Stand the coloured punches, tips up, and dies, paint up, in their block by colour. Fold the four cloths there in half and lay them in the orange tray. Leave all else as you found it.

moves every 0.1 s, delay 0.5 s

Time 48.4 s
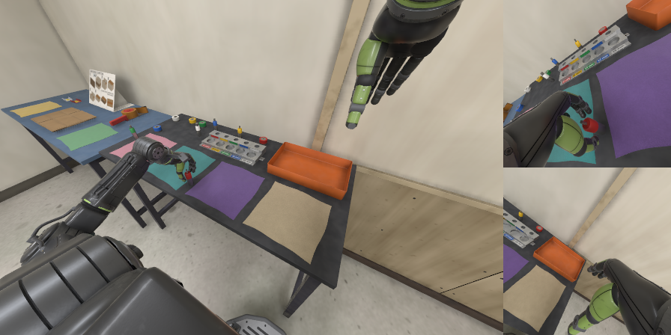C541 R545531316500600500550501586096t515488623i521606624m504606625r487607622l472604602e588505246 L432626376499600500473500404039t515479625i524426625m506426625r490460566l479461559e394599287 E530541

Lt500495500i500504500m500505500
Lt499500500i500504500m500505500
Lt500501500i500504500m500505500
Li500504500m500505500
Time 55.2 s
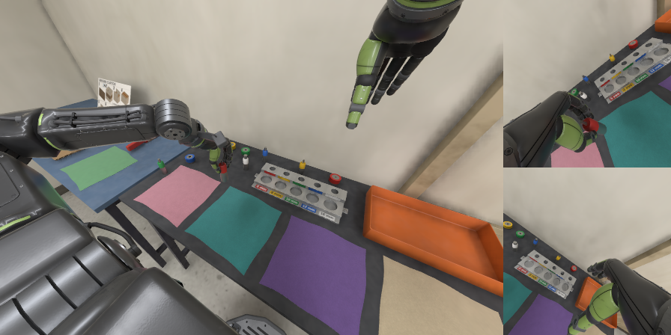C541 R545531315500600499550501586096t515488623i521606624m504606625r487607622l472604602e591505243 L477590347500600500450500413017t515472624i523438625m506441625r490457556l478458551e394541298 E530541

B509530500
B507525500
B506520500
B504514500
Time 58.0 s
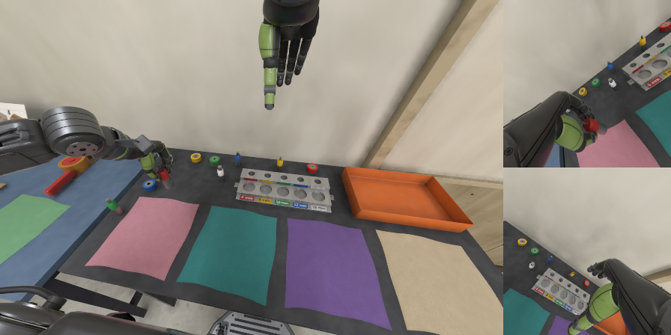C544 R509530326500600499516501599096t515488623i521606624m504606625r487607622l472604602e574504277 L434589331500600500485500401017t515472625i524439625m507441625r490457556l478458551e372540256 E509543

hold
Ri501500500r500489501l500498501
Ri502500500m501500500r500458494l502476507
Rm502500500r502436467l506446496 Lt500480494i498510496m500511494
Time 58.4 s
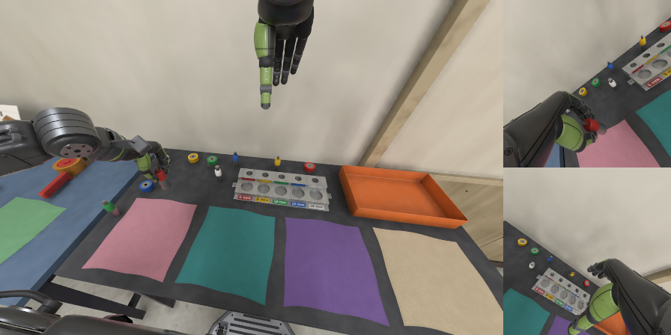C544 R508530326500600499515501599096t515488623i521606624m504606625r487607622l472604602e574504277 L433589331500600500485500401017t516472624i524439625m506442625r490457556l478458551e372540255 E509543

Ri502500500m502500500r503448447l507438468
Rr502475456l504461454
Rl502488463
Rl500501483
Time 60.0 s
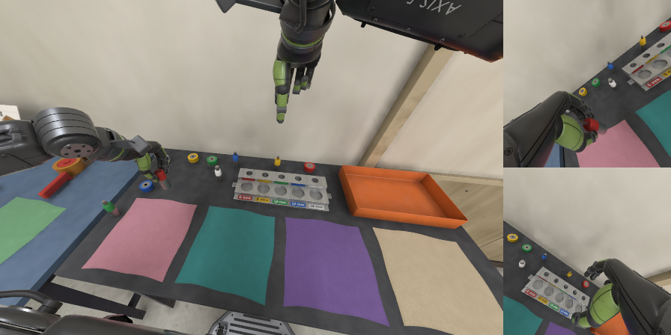C544 R519546337500600499515501599071t515504624i524589625m506591625r490540566l479539560e584514281 L433589330500600500485500401017t516472625i524439625m505442624r490457556l478458551e371540255 E509543

R524532523
R524532523
R525532523501500500500
R524533522
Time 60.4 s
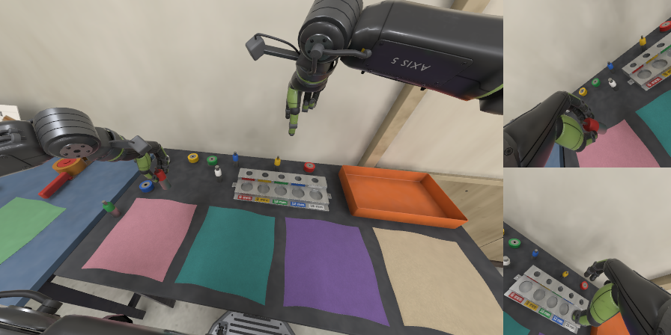C544 R529561348500600499515501599069t515505624i524589625m506589625r490540566l479539559e591523283 L433589330500600500485500401017t516472625i524439625m505442624r490457556l478458551e371541255 E509543

R524533522
R524532523
R524532523501499500500
R524533522
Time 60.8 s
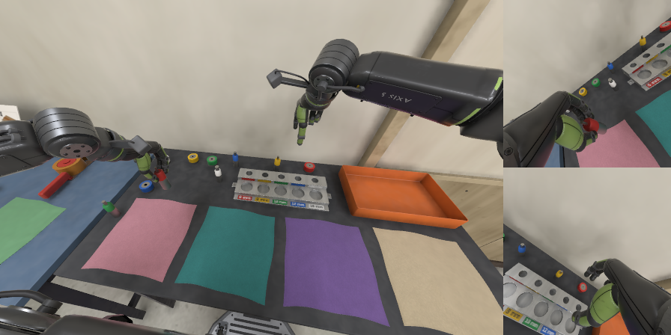C544 R540577359500600499515501599070t515504625i524589625m506589625r490540566l478539559e595533285 L433589330500600500485500401017t516472625i524439625m505442624r490457556l478458551e371541255 E509543

R524532523
R523533522
R522535521
R520537519
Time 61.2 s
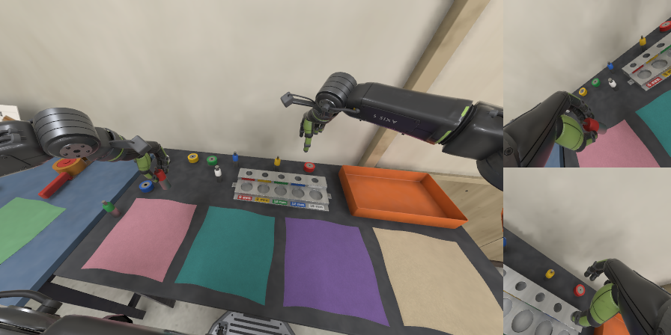C544 R549590369500600499515501599070t515504625i524589625m506589625r490540566l478539559e597542287 L433589330500600500485500401017t516472625i524439625m505442624r490457556l478458551e371541255 E509543

R518538517
R514533514
R511524510
R506513505
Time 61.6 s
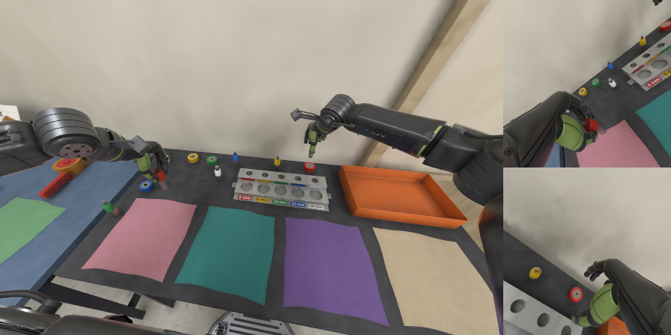C544 R559605379500600499514501599070t515504625i524589625m506589625r490540566l478539559e596551289 L433589330500600500485500401017t516472625i524439625m505442624r490457556l478458551e371541255 E509543

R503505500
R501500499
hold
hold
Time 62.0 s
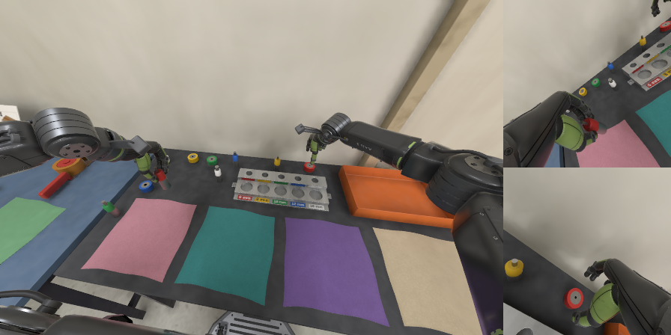C544 R565620385500600499514501599070t515504625i524589625m506589625r490540566l478539559e592559291 L433589330500600500485500401017t516472625i524439625m505442624r490457556l478458551e371541255 E509543

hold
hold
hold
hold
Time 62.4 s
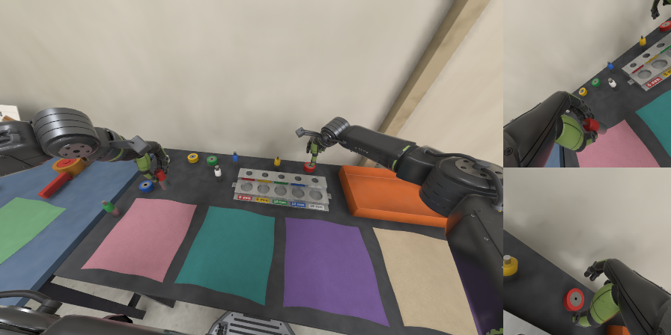C544 R566621386500600500514500599070t515504625i524589625m506589625r490540566l478539559e592560292 L433589330500600500485500401017t516472625i524439625m505442624r490457556l478458551e371541255 E509543

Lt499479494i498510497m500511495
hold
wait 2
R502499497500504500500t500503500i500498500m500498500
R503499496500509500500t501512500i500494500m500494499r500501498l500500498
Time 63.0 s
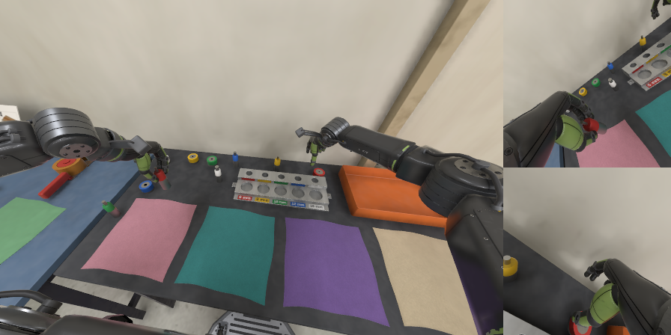C544 R565621386500600500514500599070t515504625i524589625m506589625r490540566l478539559e592560292 L433589330500600500485500401017t515472625i524439625m505442624r490457556l478458551e371541255 E509543

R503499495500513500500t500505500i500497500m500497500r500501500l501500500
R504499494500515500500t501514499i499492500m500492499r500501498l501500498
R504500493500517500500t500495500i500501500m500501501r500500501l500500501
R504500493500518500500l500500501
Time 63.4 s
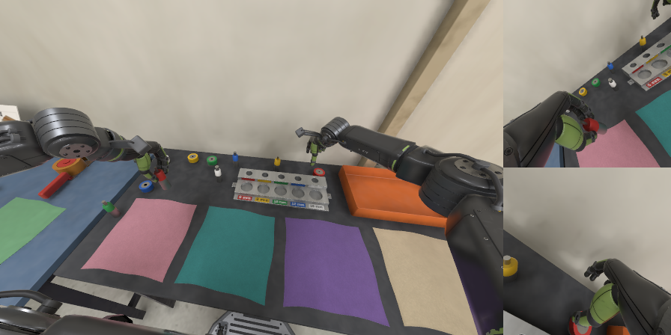C544 R566622386500600500517500599069t515505625i524589625m506589625r490540566l478539559e592560291 L433589330500600500485500401017t515472625i524439625m506442625r490457556l478458551e371541255 E509543

R504500493500517500500t499491500
R505500494500517500500
R505500494500517500500
R504500493500517500500
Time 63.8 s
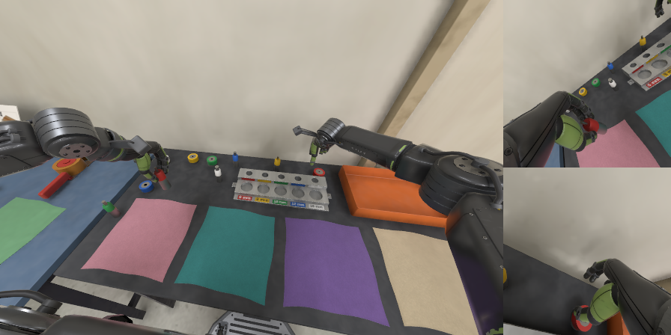C544 R567622384500600500538500593051t516516624i523582625m506582625r490541565l479539558e591559292 L433589330500600500485500401017t515472625i524439625m506442625r490457556l478458551e371541255 E509543

R504500493500517500500 Lt501479493i497511496
R505500493500517500500
R504501493500517500500
R504501494500517500500
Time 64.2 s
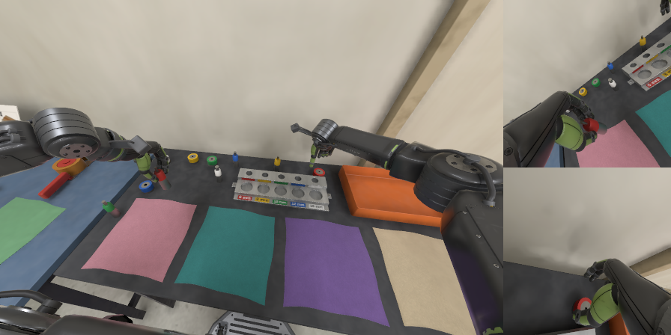C544 R569622381500600500563500578064t515507624i524586625m506586626r490540566l479539560e588559293 L433589330500600500485500401017t515472625i524439625m506442625r490457556l478458551e371541255 E509543

R505500494500517500500
R505500493500518500500
R504500493500518500500
R504500494500517500500
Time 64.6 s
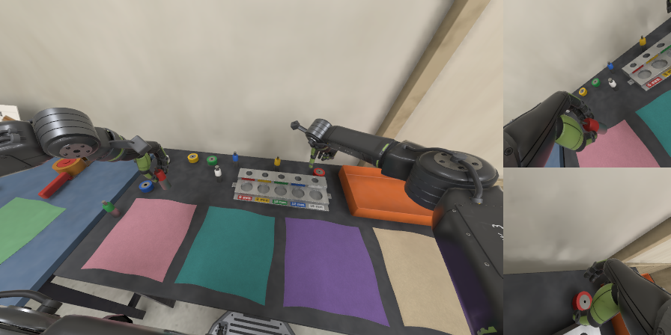C544 R570623379500600500579500562064t515507624i524586625m506586626r490540566l479539560e584559295 L433589330500600500485500401017t515472625i524439625m506442625r490457556l478458551e371541255 E509543

R504500494500517500500
R505500493500516500500
R504500494500513500500
R503499495500509500500
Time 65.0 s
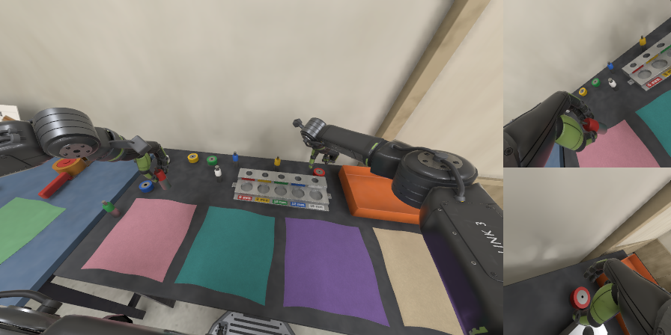C544 R572623377500600500592500539064t515507624i524586625m506586626r490540566l479539560e579560297 L433589330500600500485500401017t515472625i524439625m506442625r490457556l478458551e371541255 E509543

hold
R501499498500501500500
R501499499
hold
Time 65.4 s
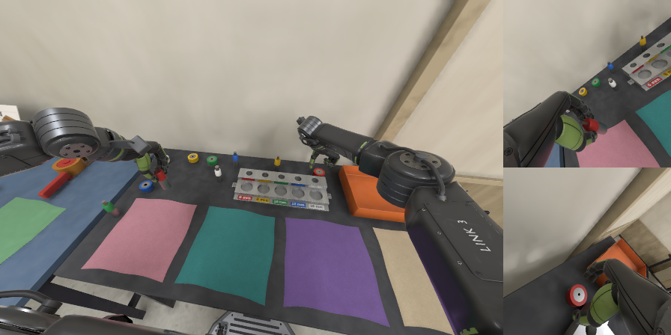C544 R573624375500600500599500515064t515507624i524586625m506586626r490540566l479539560e573562298 L433589330500600500485500401017t515472625i524439625m506442625r490457556l478458551e371541255 E509543

hold
R500501500
R500505500
R501509500
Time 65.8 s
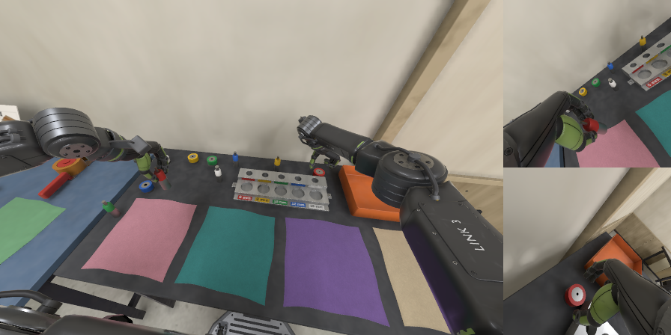C544 R574624374500600500599500512064t515507624i524586625m506586626r490540566l479539560e572562298 L433589330500600500485500401017t515472625i524439625m506442625r490457556l478458551e371541255 E509543

R501510500
R501512499
R501512499
R501509499
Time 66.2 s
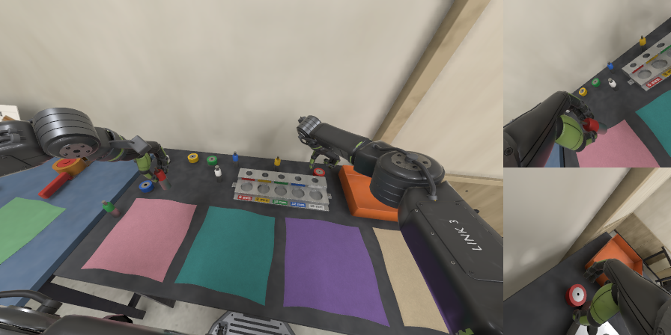C544 R573625375500600500599500513064t515507624i524586625m506586626r490540566l479539560e571563299 L433589330500600500485500401017t515472625i524439625m506442625r490457556l478458551e371541255 E509543

R500505498
R501502498
hold
hold
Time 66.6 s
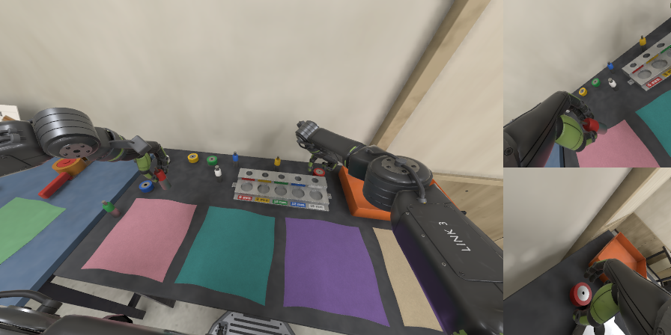C544 R574630375500600500599500513064t515507624i524586625m506586626r490540566l479539560e569566299 L433589330500600500485500401017t515472625i524439625m506442625r490457556l478458551e371541255 E509543

hold
hold
hold
R501497497
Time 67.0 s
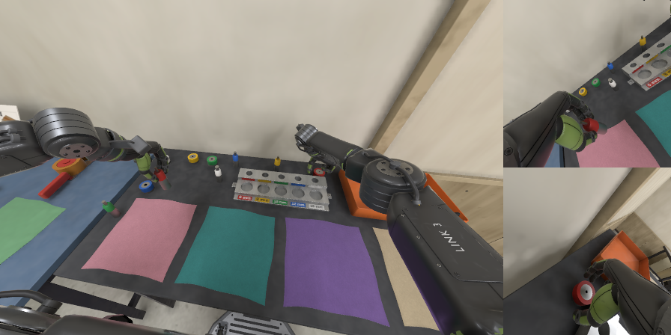C544 R574632375500600500599500513064t515507624i524586625m506586626r490540566l479539560e568567299 L433589330500600500485500401017t515472625i524439625m506442625r490457556l478458551e371541255 E509543

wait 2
R501499498
hold
Rt500506500i500495500m500495500
hold
Ri500495500m500495499
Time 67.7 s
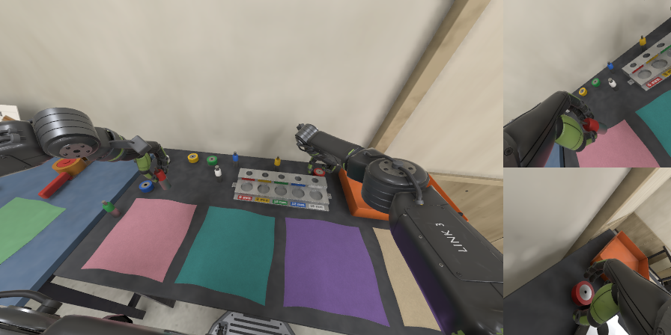C544 R574632375500600500599500513064t515507624i524586625m506586626r490540566l479539560e569567299 L433589330500600500485500401017t515472625i524439625m506442625r490457556l478458551e371541255 E509543

Rt500505500i500495500m500494499
Ri500495500m500495500
Rt500504500i500495500m500495500
Rt500504500i500495500m500501500
Rt500504500i500495500
Rt500504500i500501500
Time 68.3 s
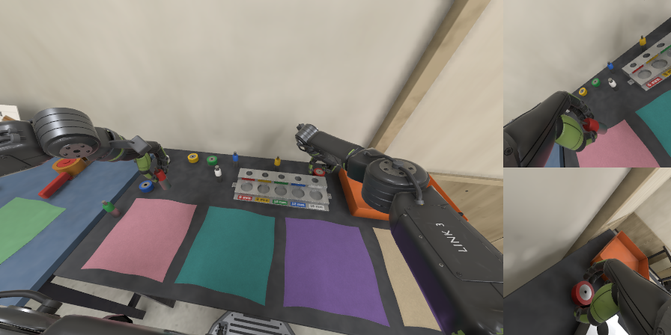C544 R574632375500600500599500513053t515513624i524581625m506581625r490540566l479539560e569567299 L433589330500600500485500401017t515472625i524439625m506442625r490457556l478458551e371541255 E509543

Rt500504500i500501500
Rt500504500
Rt500504500
Rt500507498i499495499m500496499r500500499l500500499
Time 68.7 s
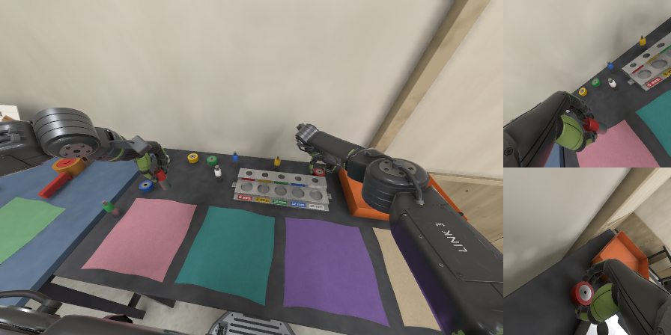C544 R574632375500600500599500513045t515517624i524576626m506578625r490540566l479539560e569567299 L433589330500600500485500401017t515472625i524439625m506442625r490457556l478458551e371541255 E509543

Rt501516496i499490498m500491498r500500497l500500497
Rt502525493i499485497m500487497l501500497
Rr500500497
Rm500488497r500500497l501501498
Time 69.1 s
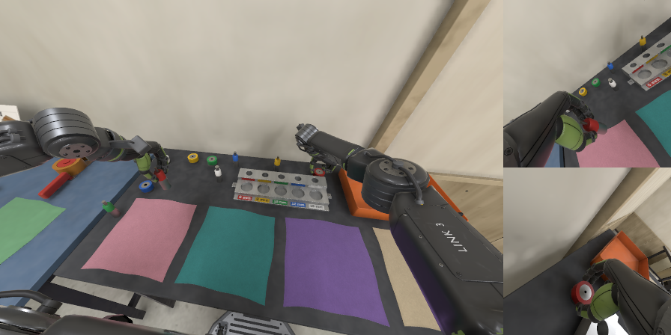C544 R574632375500600500599500513041t515522624i524577625m506579625r490540566l479539559e569567299 L433589330500600500485500401017t515472625i524439625m506442625r490457556l478458551e371541255 E509543

Rl501500498
Rr500500497l500500498
Rt501520495i498489498m500491498l500500498
Rt500508499i499496500m500496500r500501500l500501500
Rt500499500i500501500m500501500r500500502l500500501
Rt500497500i501503500m500503500
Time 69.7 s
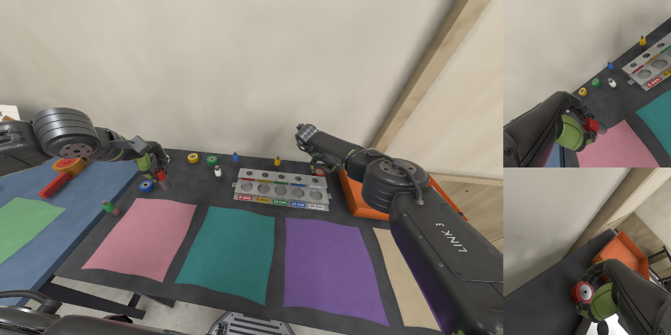C544 R574632375500600500599500513039t515522624i524575625m506577625r490540562l479540556e569567299 L433589330500600500485500401017t515472625i524439625m506442625r490457556l478458551e371541255 E509543

Rt500495500i500505500m500505500r500500501
Rt500490500i500507500m500507500r500500502l500500502
Ri499504500m500504500l501499502
Rt500495500m500499500r500500502l500499503
Rm500498500r500500502l500500502
Rr500500502l500500502
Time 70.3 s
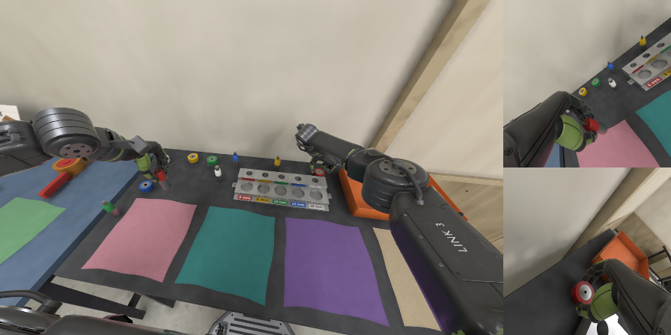C544 R574632375500600500599500513045t515519624i525579625m506580625r490540562l479540555e569567299 L433589330500600500485500401017t515472625i524439625m506442625r490457556l478458551e371541255 E509543

hold
Rr500500501
Lt502480494i498512496m500512494
hold
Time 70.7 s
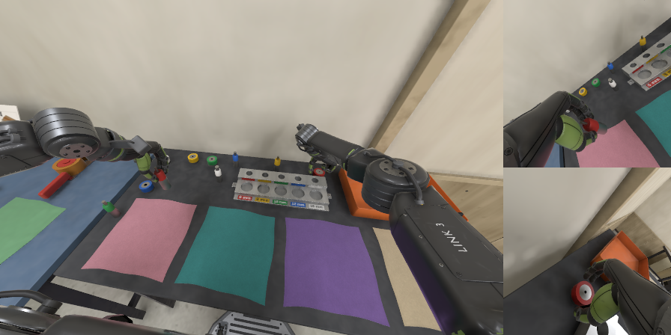C544 R574632375500600500599500513057t515511624i524583625m506583625r490540564l478539558e569567299 L433589330500600500485500401017t515472625i524439625m506442625r490457556l478458551e371541255 E509543

R501501498
R501503498
R501503498
R501503498
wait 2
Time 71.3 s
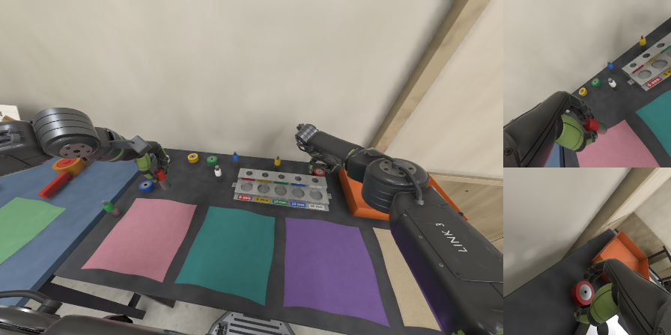C544 R574632375500600500599500513056t515511624i524583625m506583625r490540566l479539559e569567299 L433589330500600500485500401017t516472625i524439625m506442625r490457556l478458551e371541255 E509543

hold
Rt500505500i500495500m500495500
hold
R501499498t500505500i500495500m500495500
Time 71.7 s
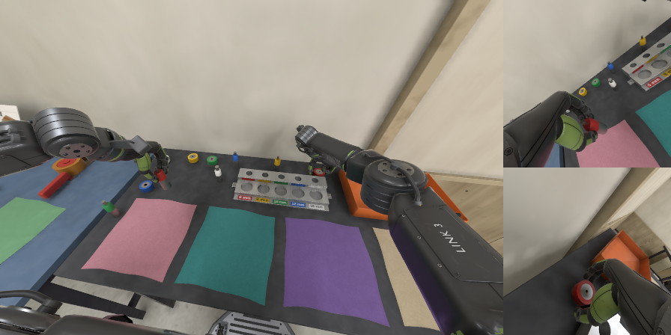C544 R574634375500600500599500513056t515511624i524583625m506583625r490540566l479539559e569568299 L433589330500600500485500401017t516472625i524439625m506442625r490457556l478458551e371541255 E509543

Rt500504500i500495500m500495500
Rt500504500i500495500m501500500
Rt500504500i500495500m500501500 Lt500479493m500511494
Rt500504500i500501500
Ri500498500m500497500
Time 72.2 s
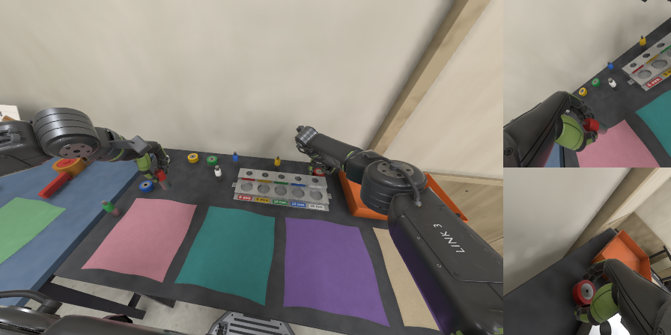C544 R574634375500600500599500513049t515515624i524579625m506579625r490540566l479539559e569568299 L433589330500600500485500401017t516472625i524439625m506442625r490457556l478458551e371541255 E509543

Rt501512498i499492499m500492499r500500498l500501499
Rt502521495i499486498m500488497r500500497l501500497
Rt502524493i498485497m499487496
Rt502525493i498484497m499486496r500500497l501501497
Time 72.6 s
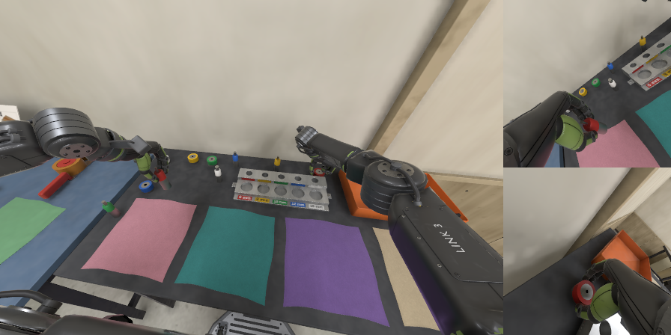C544 R574634375500600500599500513043t515519625i524576626m507578625r490540566l479539559e569568299 L433589330500600500485500401017t516472625i524439625m506442625r490457556l478458551e371541255 E509543

Rt501518496i499487498m500489498r500500497l501500498
Rt501517497i499488498m500490498l500500498
Rt501518496r500500497l500500498
R500495498t501523494i498486497m500488497l500500498
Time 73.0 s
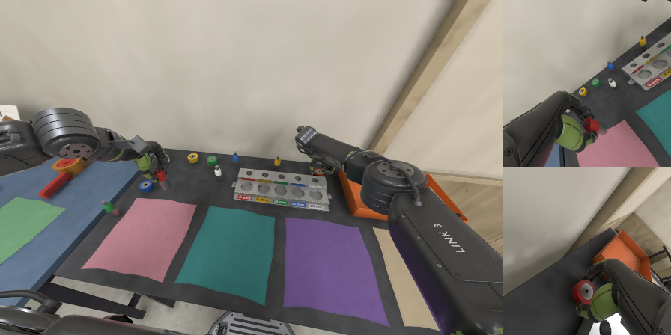C544 R574634375500600500599500513040t515521624i524575626m507576625r491540563l479539557e569568299 L433589330500600500485500401017t515473625i524439625m507442625r490457556l478458551e371541255 E509543

R500488498t502526493i498485497m500486496r499501497l500501498
R501478499l500501498
R501469498
R498467496500498500500m499487496r500501499l500501499
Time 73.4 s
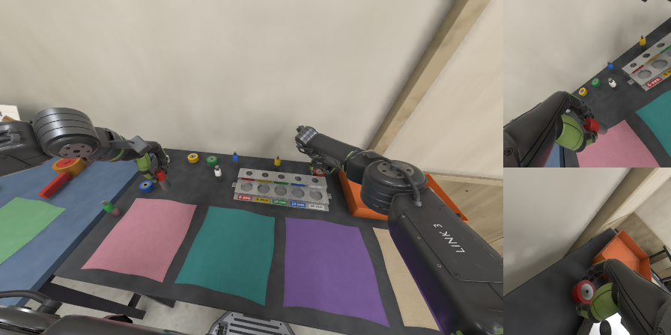C544 R574634375500600500599500513040t515521625i524575626m506576626r491540560l479539554e569568299 L433589330500600500485500401017t515473625i524439625m507442625r490457556l478458551e371541255 E509543

R494473495500493500500
R489482494500488500500
R486489493500485500500r500501499l500501499
R483492492500483500500
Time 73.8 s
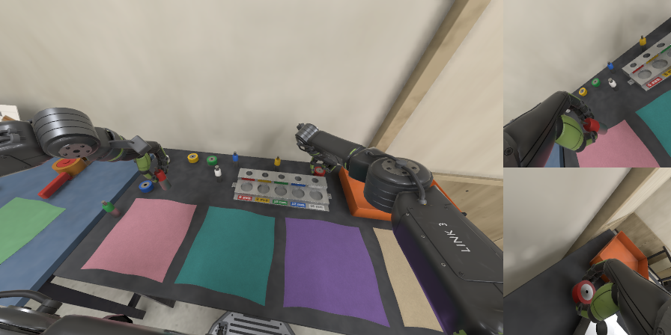C544 R573627374500600500599500513039t515521625i524574626m507576626r490541557l479541552e571563298 L433589330500600500485500401017t515473625i524439625m507442625r490457556l478458551e371541255 E509543

R482493491500482500500
R482493490500482500500
R483493490500482500500
R482493491499483501500
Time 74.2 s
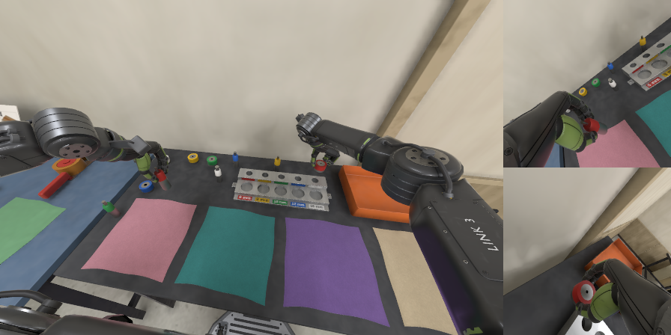C544 R570619373500600500597500525039t515521625i524574626m506576626r490541557l478541551e578557297 L433589330500600500485500401017t515473625i524439625m507442625r490457556l478458551e371541255 E509543

R482493492499483501500
R482493491500482500500
R482493491500482500500
R482494491500482500500
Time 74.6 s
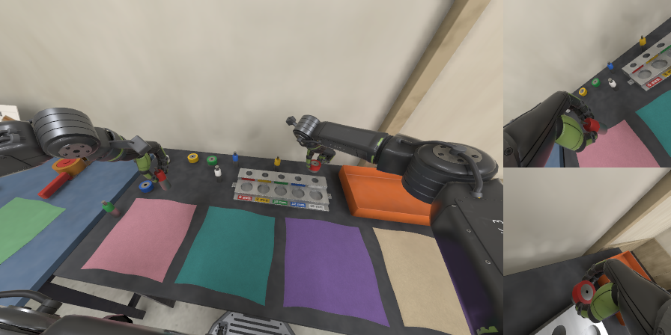C544 R562617370501600500587499550039t515521625i524574626m506576626r490542556l478542551e585554294 L433589330500600500485500401017t515473625i524439625m507442625r490457556l478458551e371541255 E509543

R482495492500482501500
R480496493500482501500
R479497494500483500500 Lt502478493i498511496
R477498494500483500500
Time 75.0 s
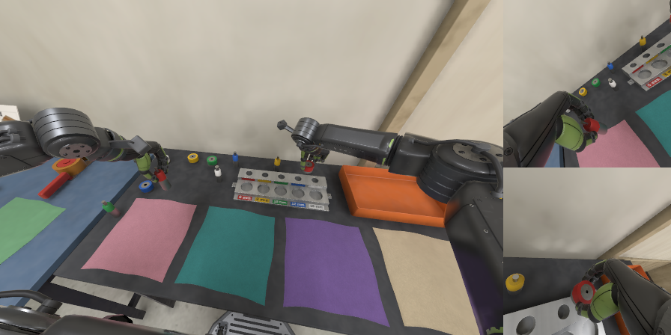C544 R553615366500600500568500573039t515521625i524574626m506576626r490542556l478542551e588552293 L433589330500600500485500401017t515473625i524439625m507442625r490457556l478458551e371541255 E509543

R476499494500482501500
R477499493500482501500
R478499493500482500500
R478499494501482500500
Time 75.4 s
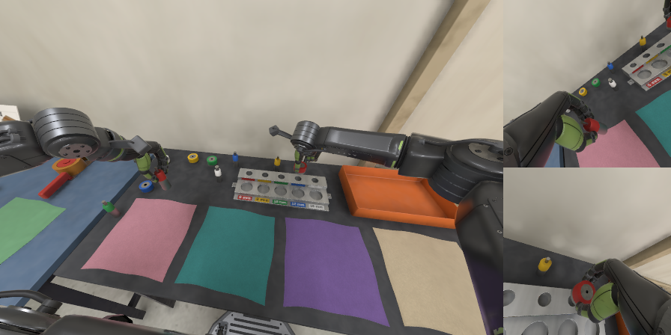C544 R545614364500600500549500587039t515521625i524574626m506576626r490542556l478542551e590551292 L433589330500600500485500401017t515473625i524439625m507442625r490457556l478458551e371541255 E509543

R477499494501482501500
R476499494500483501500
R477499494500483500500
R477499494500482500500
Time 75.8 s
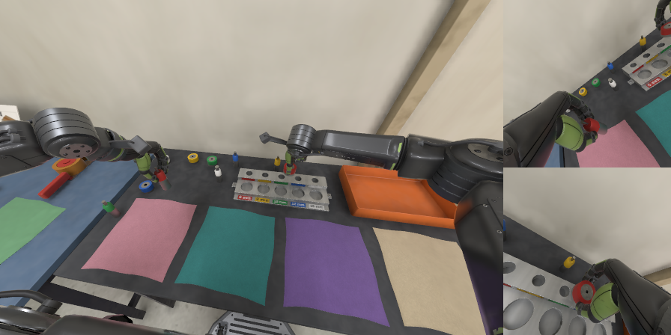C544 R534614362500600500521500598039t515521625i524574626m506576626r490542556l478542551e590551292 L433589330500600500485500401017t516473625i524439625m507442625r490457556l478458551e371541255 E509543

R477499494500482500500
R478498494500482500500
R477498494500482501500
R477499494500482501500
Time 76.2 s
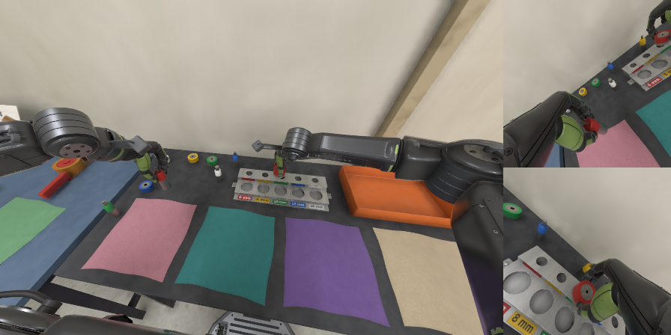C544 R524615360500600500498500600039t515521625i524574626m506576626r490542556l478542551e588552293 L433589330500600500485500401017t516473625i524439625m507442625r490457556l478458551e371541255 E509543

R477500494501483500500
R476501494501483500500
R474503495500482501500
R475507497500483501500
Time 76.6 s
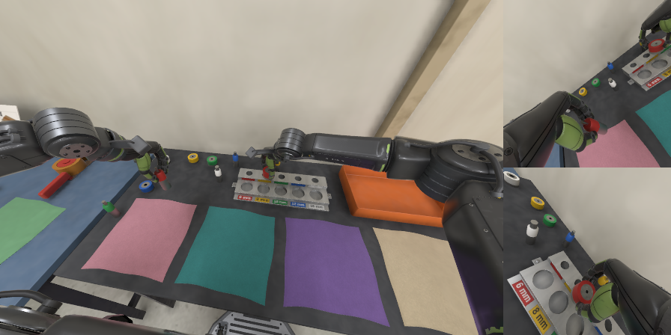C544 R513616358500600499468501595039t515521625i524574626m506576625r490542556l478542551e585553294 L433589330500600500485500401017t516473625i524439625m507442625r490457556l478458551e371541255 E509543

R478512497500485500500
R484514497500489500500
R493514498
R500510499
